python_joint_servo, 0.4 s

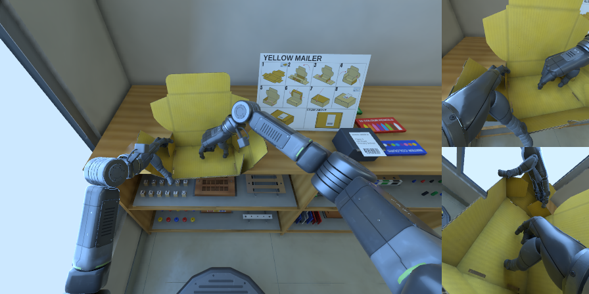R joints 63 11 -63 61 85 -69 -56, 524 29 17, 1 1 -100, -5 100 1, 46, tips 14 3 124, 15 85 126, 6 44 72, -10 41 64, -21 40 58. L joints 8 12 1 117 33 -73 33, 469 161 56, 15 -62 -77, -98 -20 -3, 96, tips 16 37 106, 22 -129 108, 2 -133 107, -13 -131 105, -30 -124 85. Torso joints 302. Base. Head 0 47. Camera 86 0 571, 66 0 -75, 0 -100 0
right.servo_j([1.091, 0.193, -1.098, 1.060, 1.490, -1.201, -0.983])
right.gripper.move(0.046)
right.move_thumb(0.014, 0.003, 0.124)
right.move_index(0.015, 0.085, 0.126)
right.move_middle(0.006, 0.044, 0.072)
right.move_ring(-0.010, 0.041, 0.064)
right.move_little(-0.021, 0.040, 0.058)
left.servo_j([0.139, 0.210, 0.024, 2.046, 0.582, -1.273, 0.571])
left.gripper.move(0.096)
left.move_thumb(0.016, 0.037, 0.106)
left.move_index(0.022, -0.129, 0.108)
left.move_middle(0.002, -0.133, 0.107)
left.move_ring(-0.013, -0.131, 0.105)
left.move_little(-0.030, -0.124, 0.085)
torso.move(0.302)
base.move(0.000, 0.000, 0.000)
head.move(0.000, 0.820)

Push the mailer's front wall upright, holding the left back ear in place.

right.servo_j([1.083, 0.188, -1.105, 1.047, 1.485, -1.197, -0.988])
right.gripper.move(0.047)
right.move_thumb(0.015, 0.005, 0.124)
right.move_index(0.015, 0.089, 0.126)
right.move_little(-0.021, 0.040, 0.057)
left.servo_j([0.167, 0.215, 0.025, 2.020, 0.594, -1.279, 0.568])
left.move_thumb(0.015, 0.023, 0.117)
left.move_index(0.021, -0.118, 0.117)
left.move_middle(0.004, -0.117, 0.119)
left.move_ring(-0.012, -0.122, 0.112)
left.move_little(-0.028, -0.115, 0.095)
